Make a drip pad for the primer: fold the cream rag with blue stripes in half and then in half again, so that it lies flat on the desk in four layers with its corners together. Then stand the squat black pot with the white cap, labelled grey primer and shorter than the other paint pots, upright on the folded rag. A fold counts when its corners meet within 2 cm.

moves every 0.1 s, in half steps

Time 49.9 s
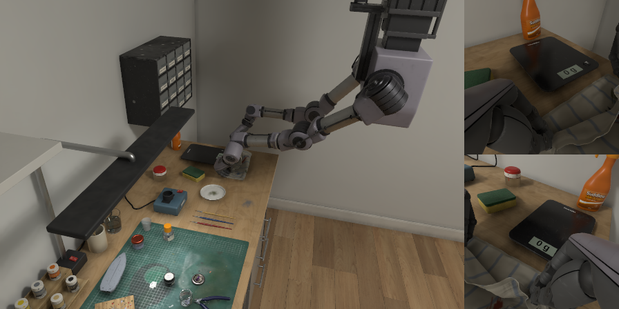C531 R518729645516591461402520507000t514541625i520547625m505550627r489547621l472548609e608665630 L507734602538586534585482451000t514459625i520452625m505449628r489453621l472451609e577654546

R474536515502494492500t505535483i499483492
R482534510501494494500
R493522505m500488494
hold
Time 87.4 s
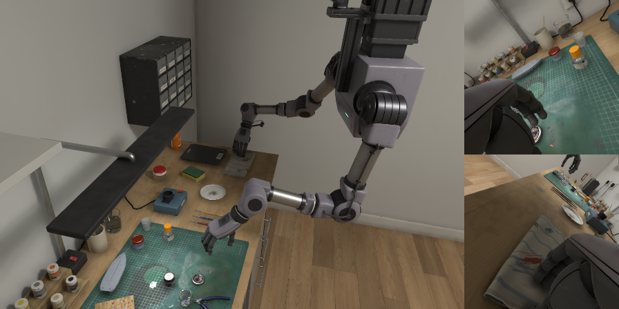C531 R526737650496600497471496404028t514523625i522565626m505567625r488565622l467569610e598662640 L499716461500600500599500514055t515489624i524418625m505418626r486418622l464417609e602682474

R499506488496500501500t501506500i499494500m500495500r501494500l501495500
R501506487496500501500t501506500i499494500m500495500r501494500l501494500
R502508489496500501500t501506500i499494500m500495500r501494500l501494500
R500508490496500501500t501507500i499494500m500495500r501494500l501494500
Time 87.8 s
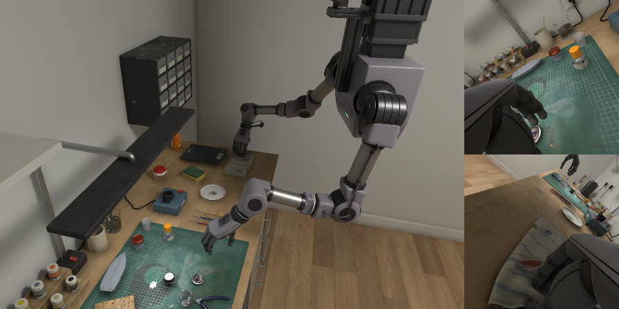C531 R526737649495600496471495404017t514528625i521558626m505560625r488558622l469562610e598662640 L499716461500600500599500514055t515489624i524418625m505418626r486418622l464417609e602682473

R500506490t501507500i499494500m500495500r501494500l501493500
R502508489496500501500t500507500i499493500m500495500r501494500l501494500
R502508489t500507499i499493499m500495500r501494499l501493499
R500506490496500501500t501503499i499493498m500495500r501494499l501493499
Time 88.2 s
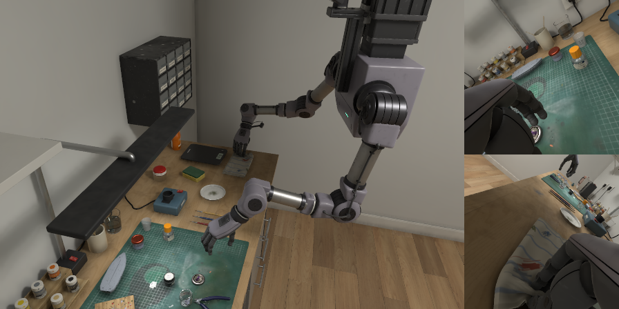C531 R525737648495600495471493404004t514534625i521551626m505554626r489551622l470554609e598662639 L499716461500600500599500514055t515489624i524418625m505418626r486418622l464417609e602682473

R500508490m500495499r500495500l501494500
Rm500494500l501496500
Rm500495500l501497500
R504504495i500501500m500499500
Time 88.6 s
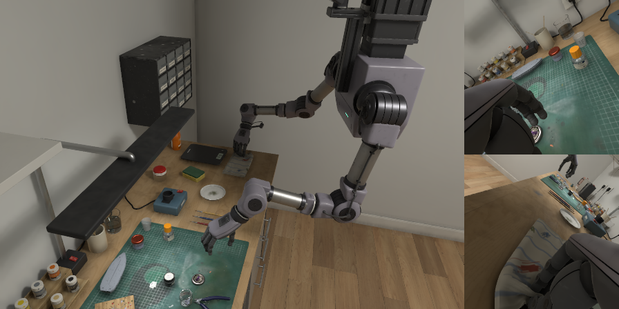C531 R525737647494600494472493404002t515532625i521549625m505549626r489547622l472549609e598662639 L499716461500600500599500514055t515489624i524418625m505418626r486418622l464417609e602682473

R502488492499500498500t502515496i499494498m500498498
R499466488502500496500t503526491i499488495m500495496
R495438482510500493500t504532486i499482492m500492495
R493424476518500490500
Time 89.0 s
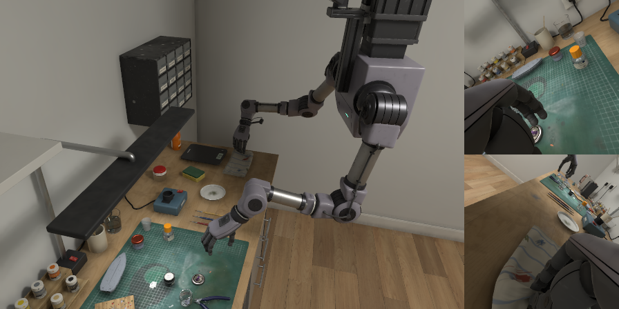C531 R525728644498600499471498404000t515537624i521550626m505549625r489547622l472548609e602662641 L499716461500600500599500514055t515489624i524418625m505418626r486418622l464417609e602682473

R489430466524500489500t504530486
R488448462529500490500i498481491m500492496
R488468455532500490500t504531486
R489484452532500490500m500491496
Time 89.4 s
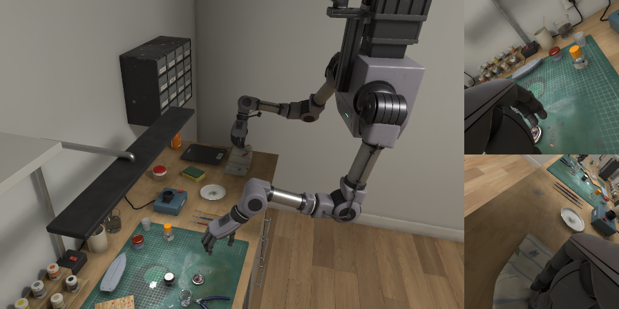C531 R523718637506598520472521406000t515537624i521550626m505549625r489547622l472548609e603666636 L499716461500600500599500514055t515489624i524418625m505418626r486418622l464417609e602682474

R485502450530500491500
R482512446530500491500
R483520444532500490500
R484524445532498490500
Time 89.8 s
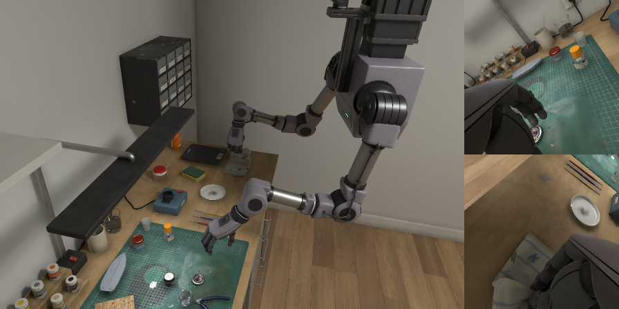C531 R520721627512590541474543414000t515537624i521550626m505549625r489547622l472548609e595675615 L499716461500600500599500514055t515489624i524418625m505418626r486418622l464417609e602682474

R487526453528498491500m500491495
R490526461524498493500
R491528470523500494500
R492530471520500494500
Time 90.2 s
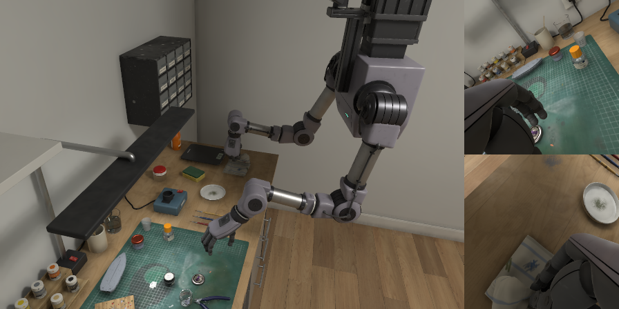C531 R517726619517581556476558422000t515537624i521550626m505549625r489547622l472548609e589677596 L499716461500600500599500514055t515489624i524418625m505418626r486418622l464417609e602682474

R493532473518498495500
R493532476519498496500
R494530477517500496500
R495524482512500496500
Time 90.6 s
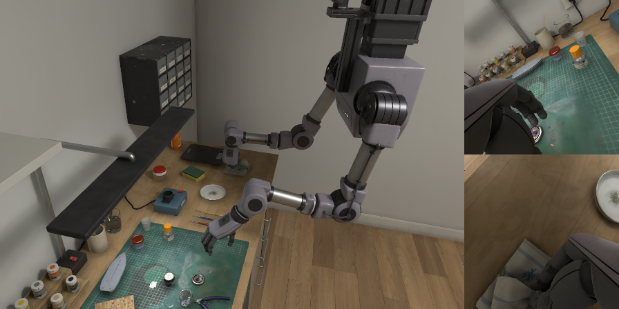C531 R516732615520573565479568430000t515537624i521550626m505549625r489547622l472548609e586676586 L499716461500600500599500514055t515489624i524418625m505418626r486418622l464417609e602682474

R499514491509500499500
hold
R500500500
hold
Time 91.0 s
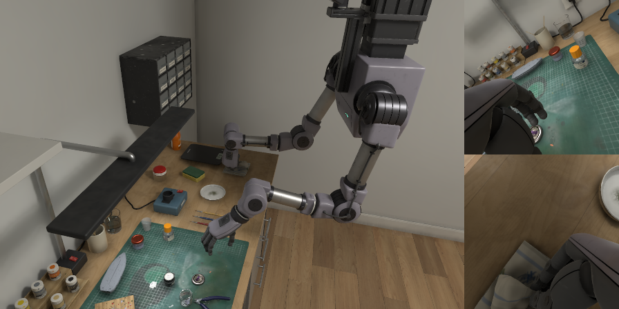C531 R516733614520571567479570432000t515537624i521550626m505549625r489547622l472548609e585676584 L499716461500600500599500514055t515489624i524418625m505418626r486418622l464417609e602682474

hold
hold
R501498502t504530487i498482492m500492496r500501500l500501500
R501496504t502516493i500496498m500502498r499507500l498509501
R502496506t501495499i501513500m500516500r498519502l496518502
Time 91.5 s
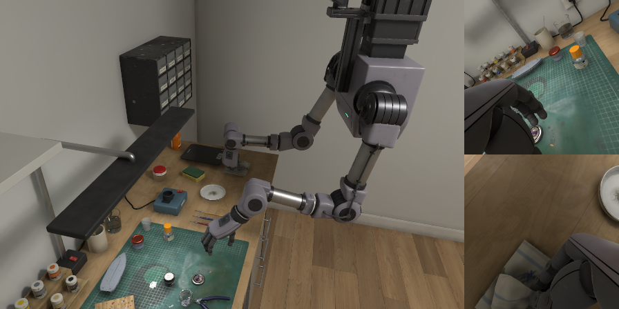C531 R516732615520571567479570432000t514537624i521551626m505551625r489550622l471553610e585676584 L499716461500600500599500514055t515489624i524418625m505418626r486418622l464417609e602682473

R502496506t500483500i502523500m500520501r498528502l494526500
R501496504t501479501i502523499m500517500r498520500l496519499
R501494504t500484501m500513500r499509498l498509499
R501494504t500494501i501506500r500503498l499502499
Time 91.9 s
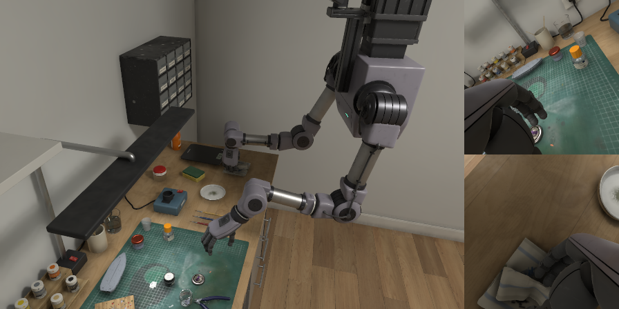C531 R516731616520571567479570432040t515519624i523575625m505572625r487573622l466575610e585676585 L499716461500600500599500514055t515489624i524418625m505418626r486418622l464417609e602682473

R503496505t500499500i500501500
R502498503m500501500
R501498502i500499500
R499496498494500502500
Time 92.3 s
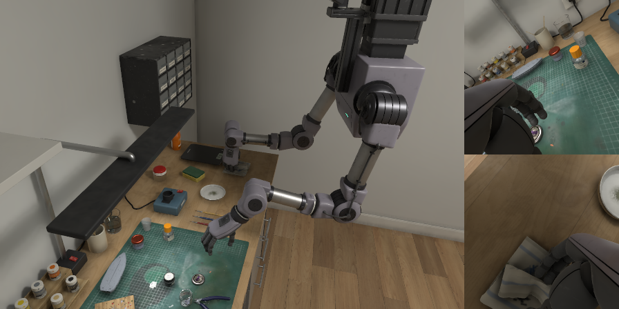C531 R517731616520572567479570431041t515519624i523575625m505575625r487575622l466575609e586676585 L499716461500600500599500514055t515489624i524418625m505418626r486418622l464417609e602682473

R498496494487500502500
R497496492481500504500
R496496491477500506500
R499496491476500507500
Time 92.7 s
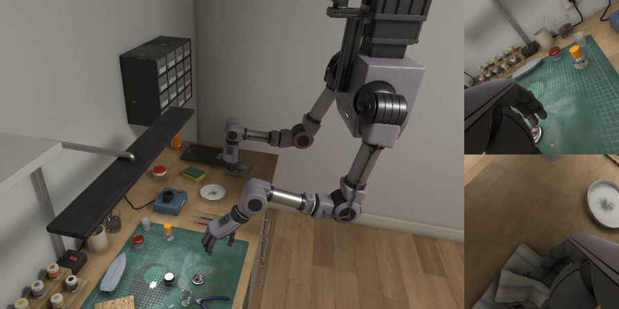C531 R516730614517581556477559422041t515519624i523574626m505575625r487575622l466575609e587677589 L499716461500600500599500514055t515489624i524418625m505418626r486418622l464417609e602682473

R498498489476500507500 L497500499
R498496489476500507500 L485502493
R496494491476500507500 L468502486
R498486497472502505500 L446502471500498500500
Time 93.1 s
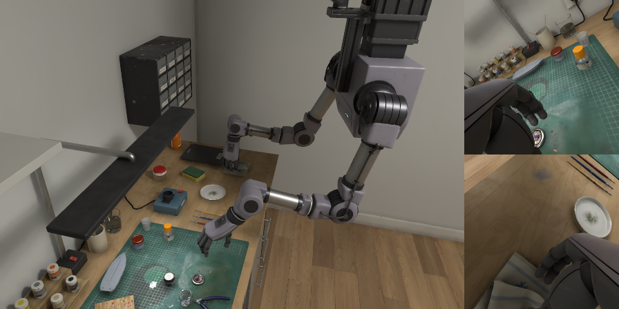C531 R515729611512590541474543413041t515519624i523574626m505575625r487575622l466575609e589677595 L495716459500600500599500515055t515489624i524418625m505418626r486418622l464417609e599681472

R499476506470504502500 L429504464500496500500
R499468513468506503500 L419506461
R501464519467510506500 L414506460498496501500
R507464527471518510500 L414506460
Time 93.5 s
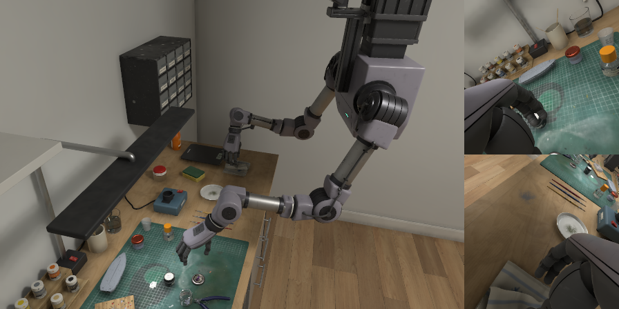C531 R515723613511598519468521408041t515519624i523574626m505575625r487575622l466575609e592676609 L478718451500600500599500517055t515489624i524418625m505418626r486418622l464417609e583676467

R508464536476524514500 L416506459500496500500
R509466538479526515500 L418506459
R507468534480524514500 L426506464498498501500
R507476527485518510500 L442504472498498501500
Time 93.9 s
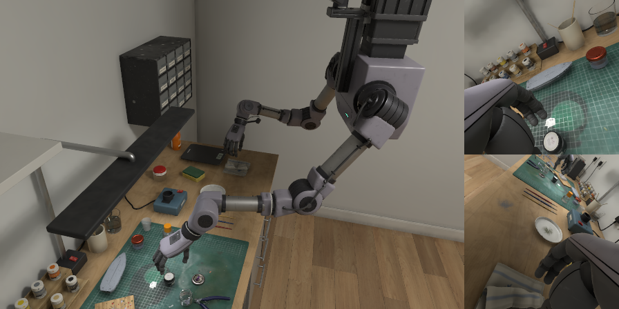C531 R517716620502600504451504413041t515519624i523574626m505575625r487575622l466575609e603672627 L461719442501600500598499519055t515489624i524418625m505418626r486418622l464417609e565666464

R505484518490512507500 L461504483
R503492508492508503500 L482502491
hold
R499502503500500500500
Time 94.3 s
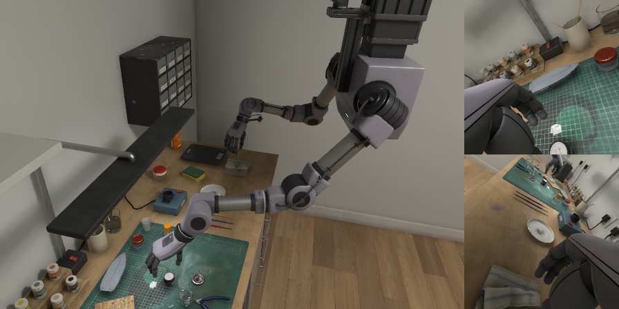C531 R517714621500600499447499415041t515519624i523574626m505575625r487575622l466575609e607669633 L458719441500600500598500519055t515489624i524418625m505418626r486418622l464417609e559661464

hold
R500500500
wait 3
L498500501
hold
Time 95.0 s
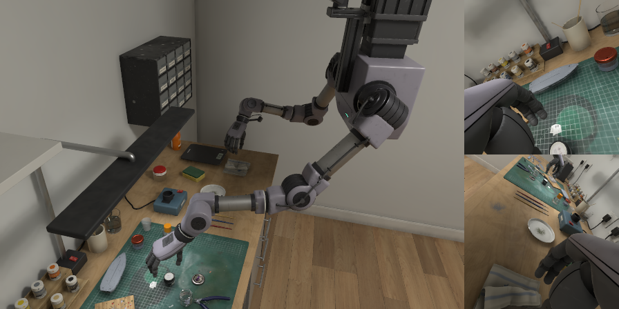C531 R517714621500600500448500415041t515519624i523574626m505575625r487575622l466575609e607669633 L457719441500600500598500519055t515489624i524418625m505418626r486418622l464417609e559661464

hold
hold
R500508500495496503500
R503516501489492505500
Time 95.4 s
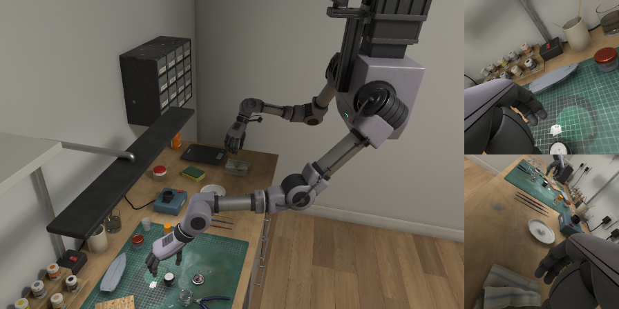C531 R517715621499600497449497414041t515519624i523574626m505575625r487575622l466575609e607669633 L457719441500600500598500519055t515489624i524418625m505418626r486418622l464417609e559661464

R507524503483486507500
R507528503480484509500
R504530502478482510500
R504532502475482510500
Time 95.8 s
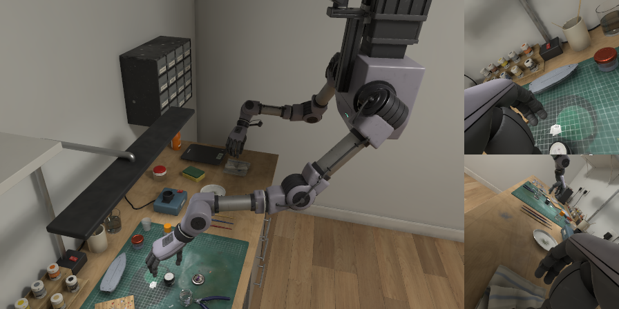C531 R518721621494598483461481410041t515519624i523574626m505575625r487575622l466575609e606667636 L457719441500600500598500519055t515489624i524418625m505418626r486418622l464417609e559661464

R504532502475482510500
R506534501478484510500
R503538498486488507500
R501542494491492504500
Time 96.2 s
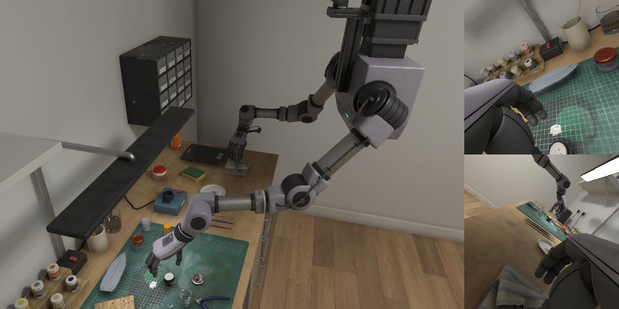C531 R519729620490594468472467410041t515519624i523574626m505575625r487575622l466575609e600666634 L457719441500600500598500519055t515489624i524418625m505418626r486418622l464417609e559661464

R497536485
R494524477
R492514471
R489506466
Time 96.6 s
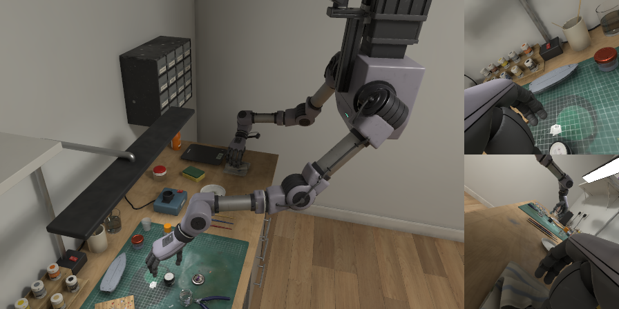C531 R517733615490594467473466410041t515519624i523574626m505575625r487575622l466575609e597668630 L457719441500600500598500519055t515489624i524418625m505418626r486418622l464417609e559661464

R488500465
R491498465
R491492465
R491490465
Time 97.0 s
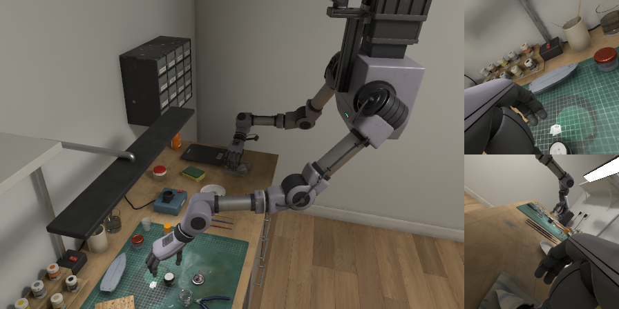C531 R515732608490594467473466410041t515519624i523574626m505575625r487575622l466575609e596671625 L457719441500600500598500519055t515489624i524418625m505418626r486418622l464417609e559661464

R491492465
R491496465
R491498465
R491494465
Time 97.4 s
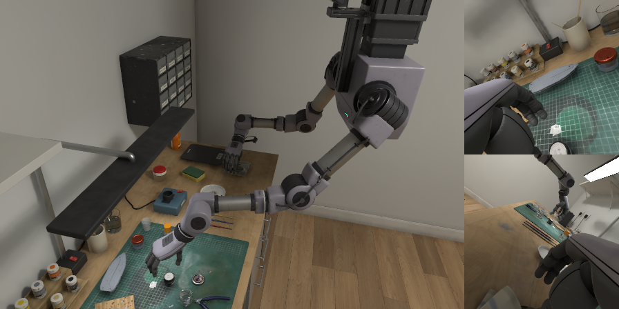C531 R513732600490594467472466410041t515519624i523574626m505575625r487575622l466575609e596673621 L457719441500600500598500519055t515489624i524418625m505418626r486418622l464417609e559661464

R493476476
R496454488502502499500
R501444516509508496500
R510446542519514492500
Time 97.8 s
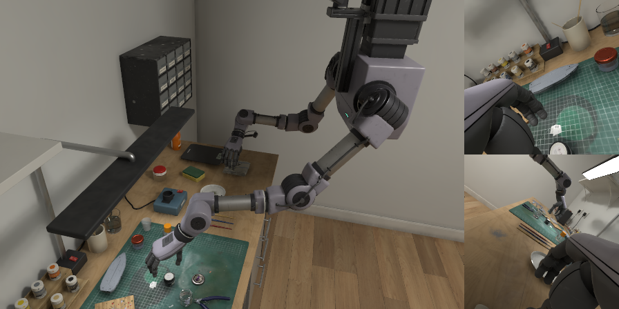C531 R512722601491596472469471410041t515519624i523574626m505575625r487575622l466575609e599673621 L457719441500600500598500519055t515489624i524418625m505418626r486418622l464417609e559661464

R513460561524520489500
R514470566526522489500
R514476566526522489500
R512480560524520489500
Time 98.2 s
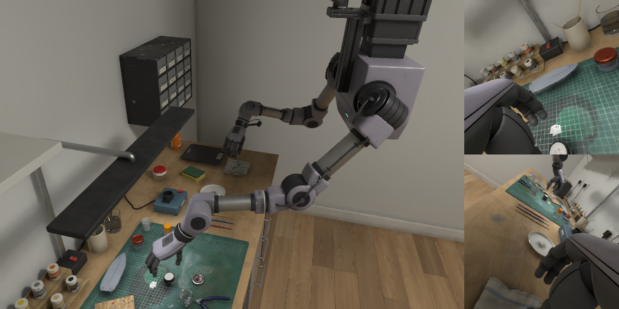C531 R516716615496600491453491412041t515519624i523574626m505575625r487575622l466575609e606671630 L457719441500600500598500519055t515489624i524418625m505418626r486418622l464417609e559661464

R509486548519514492500
R506490533514510495500 L500500500
R504496517508506497500
hold
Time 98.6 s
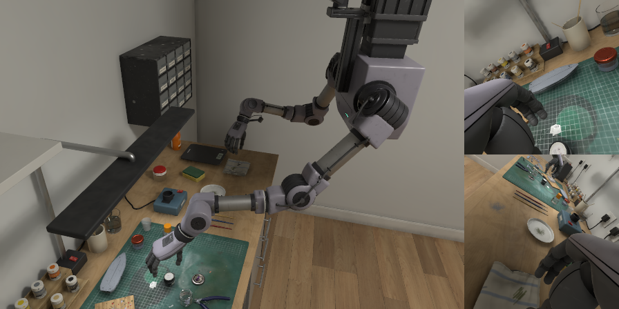C531 R517714621500600500447500415041t515519624i523574626m505575625r487575622l466575609e608669633 L457719441500600500598500519055t515489624i524418625m505418626r486418622l464417609e559661464

hold
hold
R497504499503496498500
R493510500508492494500
R489516498512486489500
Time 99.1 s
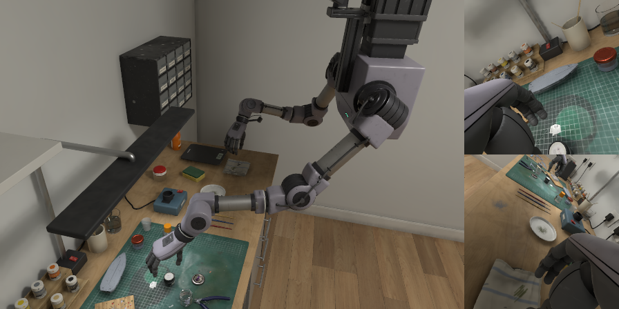C531 R517716621501600503449503414041t515519624i523574626m505575625r487575622l466575609e605670631 L457719441500600500598500519055t515489624i524418625m505418626r486418622l464417609e559661464

R486520497517482486500
R483524497521480485500
R483526497521478485500
R486528497519480485500
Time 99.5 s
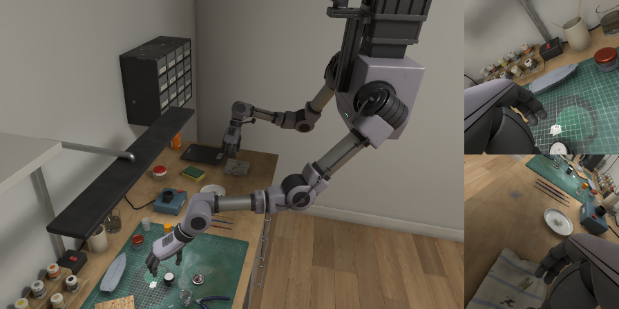C531 R514720622510598516463519409041t515519624i523574626m505575625r487575622l466575609e593672619 L457719441500600500598500519055t515489624i524418625m505418626r486418622l464417609e559661464

R488532496517482486500
R493542497513488491500
R496550498
R500546500503498501500
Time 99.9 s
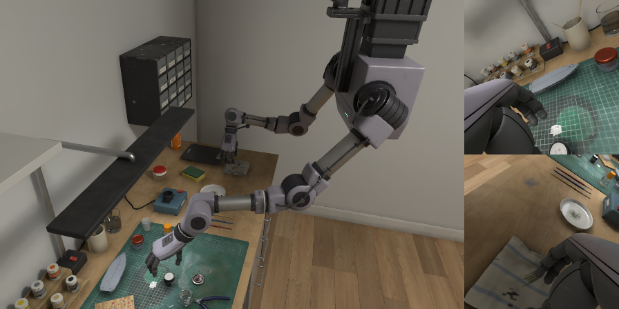C531 R512729621515595526472529408041t515519624i523574626m505575625r487575622l466575609e585672611 L457719441500600500598500519055t515489624i524418625m505418626r486418622l464417609e559661464

R501536502
R500522500
R499508503500500500500
R496500508
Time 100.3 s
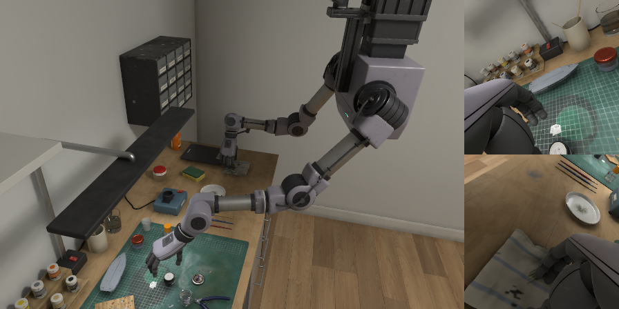C531 R512734622515595526473529408041t515519624i523574626m505575625r487575622l466575609e584672610 L457719441500600500598500519055t515489624i524418625m505418626r486418622l464417609e559661464

R495498511
R495498513
R496500512
R498500508
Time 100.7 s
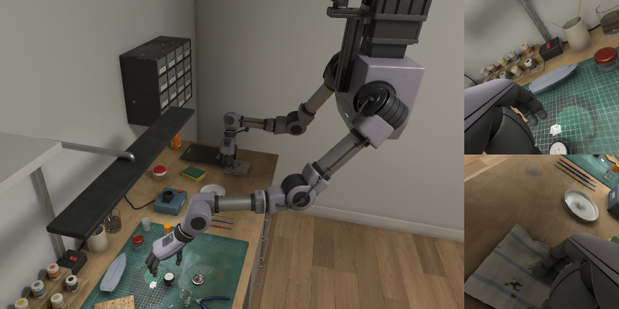C531 R511734624515595526473529408041t515519624i523574626m505575625r487575622l466575609e583671611 L457719441500600500598500519055t515489624i524418625m505418626r486418622l464417609e559661464

R499498503
R500482500
R500466500
R500460500
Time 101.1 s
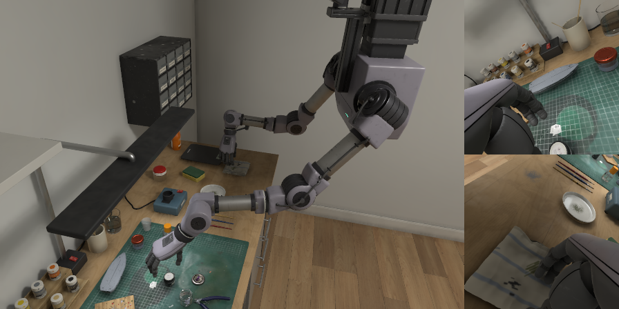C531 R511730625515595526473529408041t515519624i523574626m505575625r487575622l466575609e584671612 L457719441500600500598500519055t515489624i524418625m505418626r486418622l464417609e559661464

R500466500
R500478500
hold
hold
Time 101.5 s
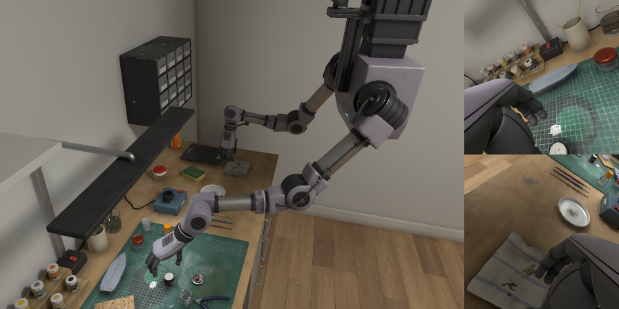C531 R511725625515595526473530408041t515519624i523574626m505575625r487575622l466575609e584671613 L457719441500600500598500519055t515489624i524418625m505418626r486418622l464417609e559661464

hold
R499502498494500502500
R496504498485500506500
R495506496478500510500
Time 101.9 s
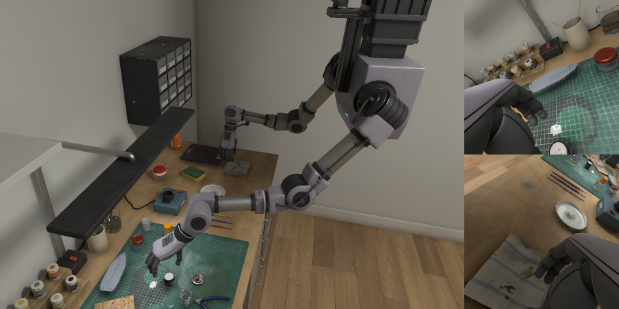C531 R511726624512597520472522407041t515519624i523574626m505575625r487575622l466575609e585671615 L457719441500600500598500519055t515489624i524418625m505418626r486418622l464417609e559661464

R494506495470500513500
R494508492466500514500
R493508493464500515500
R493510493464502515500
